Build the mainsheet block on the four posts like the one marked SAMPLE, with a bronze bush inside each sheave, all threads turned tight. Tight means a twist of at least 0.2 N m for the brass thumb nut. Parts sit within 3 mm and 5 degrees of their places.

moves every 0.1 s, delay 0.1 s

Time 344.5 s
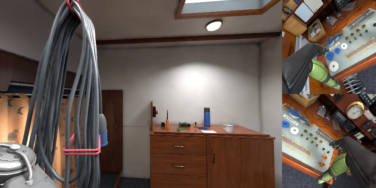C499 R367555248500600500400500508096t515488623i521606624m504606625r487607622l472604602e434537303 L367554187500600500600500491096t515512623i521394624m504394625r487393622l472396602e424556137 E415499

R504490501e500492500 L504489501e500492500
R505481500e500484500 L505481501e500484500
R501477501e500479499 L502477501e500479500
R500474501e500477497 L500474501e499477503
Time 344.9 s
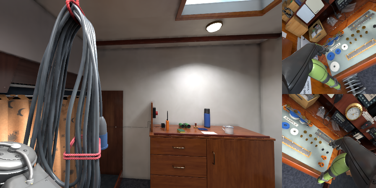C499 R367553248499600500400499508096t515488623i521606624m504606625r487607622l472604602e434536303 L368553187500600500600500491096t515512623i521394624m504394625r487393622l472396602e423555137 E415499

R500475501e500478498 L500475501e499478502
R502477500e500479499 L501476501e500478501
R502479501e499481500 L502478500e500480500
R502480501e499481500 L502480500e500481500
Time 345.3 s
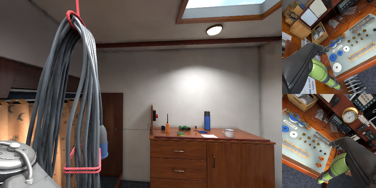C499 R367552247499600500400499508096t515488623i521606624m504606625r487607622l472604602e434536303 L368552187500600500600500491096t515512623i521394624m504394625r487393622l472396602e424555138 E415499

R501480501e499481500 L501480501e500481500
R501479500e500480499 L501479501e500479500
R501479501e499481499 L501479501e500480500
R501481501e499482501 L502481501e500482500
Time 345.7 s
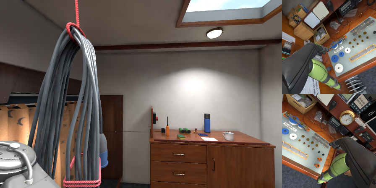C499 R367552247499600500400499508096t515488623i521606624m504606625r487607622l472604602e434536303 L368552187500600500600500491096t515512623i521394624m504394625r487393622l472396602e424555137 E415499

R501487501e499484502 L502486501e500486498
R501494501e499492502
hold
hold
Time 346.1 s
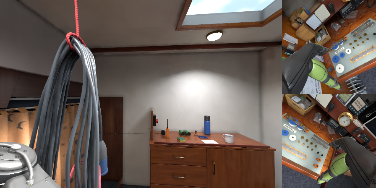C499 R367555248499600500400499508096t515488623i521606624m504606625r487607622l472604602e434537304 L368555187500600500600500491096t515512623i521394624m504394625r487393622l472396602e424556136 E415499

hold
L501497501
R502498500
R502501499
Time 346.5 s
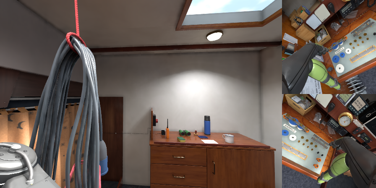C499 R367554247499600500400499508096t515488623i521606624m504606625r487607622l472604602e434537304 L368554187500600500600500491096t515512623i521394624m504394625r487393622l472396602e424556137 E415499

R501508497500498499500
R501519494501497498500
R502530489501495497500e491520499
R504539485500493497500e488527499
